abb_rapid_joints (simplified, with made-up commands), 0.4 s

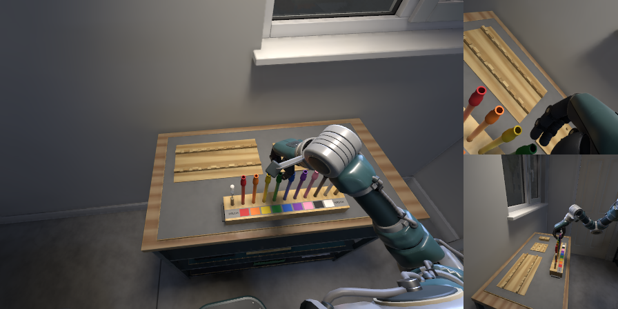R joints 7 45 -7 138 38 -94 27, 415 -208 231, -3 -5 -100, 99 16 -4, 17, tips 15 31 124, 24 63 125, 7 63 125, -10 41 66, -21 39 59. Torso joints 822. Base. Head -10 52. Camera 126 -18 716, 60 -11 -79, -17 -98 0
MoveAbsJ [7.4,45.2,-6.9,137.7,37.7,-94.2,26.7], v10, fine, tool0;
g_MoveTo 17.4;
Set_thumb [15.2,30.8,124.2];
Set_index [23.6,63.1,124.9];
Set_middle [6.7,63.3,125.2];
Set_ring [-9.9,40.6,65.7];
Set_little [-21.5,39.3,59.5];
Set_torso [821.9];
Set_base [0.0,0.0,0.0];
Set_head [-10.1,52.0];

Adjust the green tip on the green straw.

MoveAbsJ [4.3,44.8,-7.4,136.6,35.3,-90.8,25.8], v50, fine, tool0;
g_MoveTo 19.6;
Set_thumb [15.2,30.2,124.2];
Set_index [23.6,64.2,124.9];
Set_middle [6.7,64.4,125.2];
Set_ring [-9.9,40.7,64.9];
Set_little [-21.0,39.6,59.6];
Set_base [0.0,-0.1,0.0];
